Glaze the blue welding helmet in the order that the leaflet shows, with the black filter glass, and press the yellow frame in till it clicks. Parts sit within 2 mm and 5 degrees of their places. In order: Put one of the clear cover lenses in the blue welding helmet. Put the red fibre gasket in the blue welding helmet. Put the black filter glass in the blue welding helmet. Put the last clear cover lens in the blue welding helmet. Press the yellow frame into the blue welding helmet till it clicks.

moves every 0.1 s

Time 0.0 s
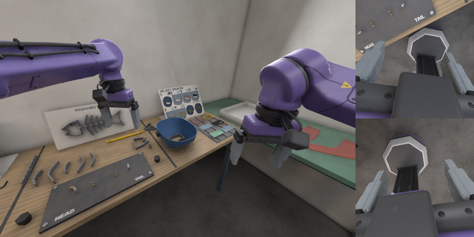C528 R551564308500600500599500489094e611537256 L451557343500600500599500489094e431513263

hold
B501500497
B504500491
B508500481
B512500471
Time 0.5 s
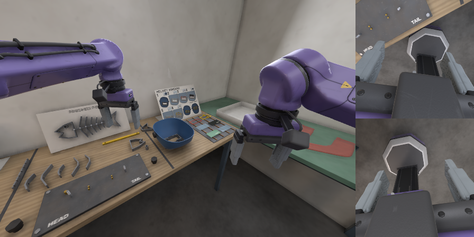C528 R551564308500600500599500489094e611537257 L451557343500600500599500489094e430513262

R502501501 B516499461
L502500501 B520499452
L502500501 B523499445
R501500500 B526499439
B528498432
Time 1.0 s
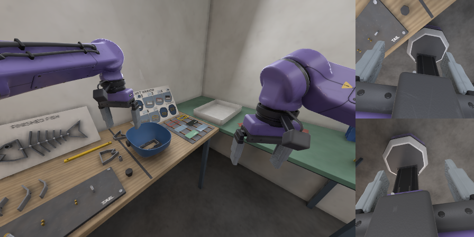C528 R551564308500600500599500489094e610537257 L451557343500600500599500489094e430513260

R501500500 B531498426
L502500500 B532498423
B534497421
B534497418
B535497418
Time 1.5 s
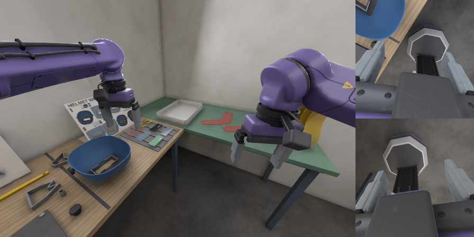C528 R552564308500600500599500489094e610537257 L452557343500600500599500489094e429513259

B534497419
B534497420
B533497423
B531498428
B528498433
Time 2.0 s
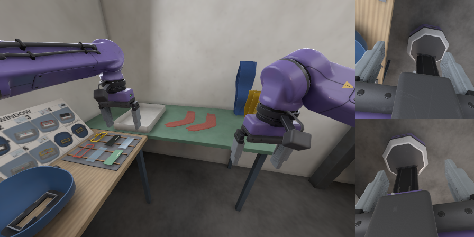C528 R552564308500600500599500489094e610537256 L452557343500600500599500489094e429513259

B526498438
B524498444
B520499453
B516499461
B513499469
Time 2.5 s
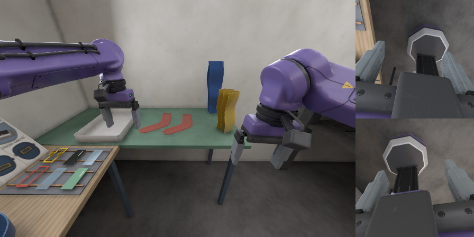C528 R552564308500600500599500489094e610537256 L452557343500600500599500489094e430513261

L498499498 B509499478
R499499500 B504499489
R498500500 B501499498
L498499498 B502499505
B504499512
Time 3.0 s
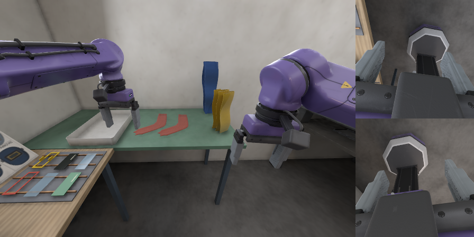C528 R551564308500600500599500489094e611537256 L451557343500600500599500489094e431513263

B505499520
L499501501 B507500528
B509500535
R498499500 B511500542
B513500548
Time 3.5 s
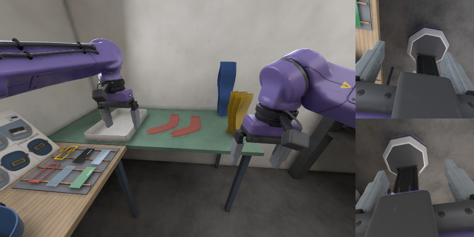C528 R551564308500600500599500489094e611537253 L451557343500600500599500489094e431513263

B515500554
L499500501 B517500560
B518501566
B519501572
B520501576
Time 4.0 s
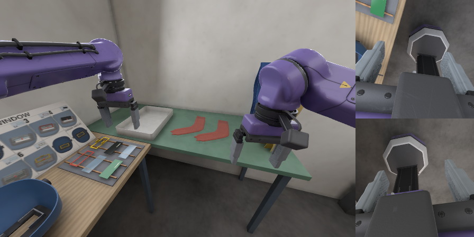C528 R551564308500600500599500489094e611537252 L451557343500600500599500489094e431513263

R499500500 L499500499 B521501580
B522502584
B523502587
B524502589
B524502590
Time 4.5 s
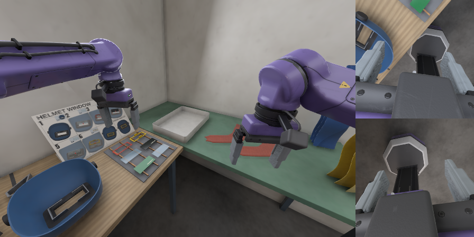C528 R551564308500600500599500489094e612537251 L451557343500600500599500489094e432513263

L499500500 B524502591
B525502591
R499499500 B525502591
B524502591
B524503589
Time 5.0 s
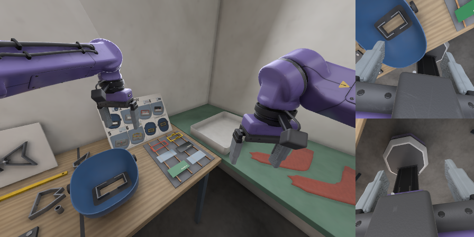C528 R551564308500600500599500489094e611536251 L450557343500600500599500489094e431513263

B524502587
B523502583
B522502579
B521502576
R500500499 B519502571
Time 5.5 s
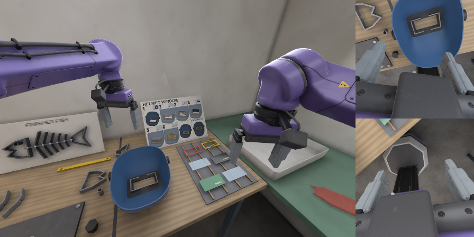C528 R551564308500600500599500489094e611536252 L450557343500600500599500489094e431513263

B518502566
B517502560
L501500499 B516502554
L501500500 B514502548
R501500499 B512501542
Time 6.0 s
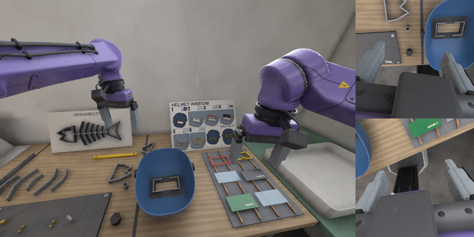C528 R551564308500600500599500489094e611536253 L451557343500600500599500489094e431513262

L501499500 B510501535
L501499499 B508501529
B507501523
B505501517
R501499499 L501500500 B503501510
